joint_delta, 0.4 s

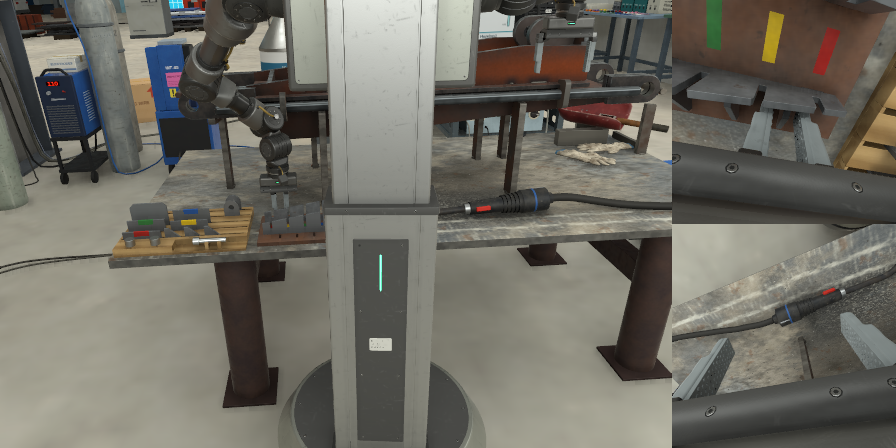R joints 141 72 -136 130 -84 13 143, 356 -462 463, 0 0 -100, 0 100 0, 110. L joints 50 38 -99 81 -50 -25 135, 411 307 39, 0 0 -100, -13 99 0, 22. Torso joints 788. Base. Camera -1046 3 678, 90 8 -42, 8 -100 -4

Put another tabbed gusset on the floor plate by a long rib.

L537542523603424481554500 B500500500
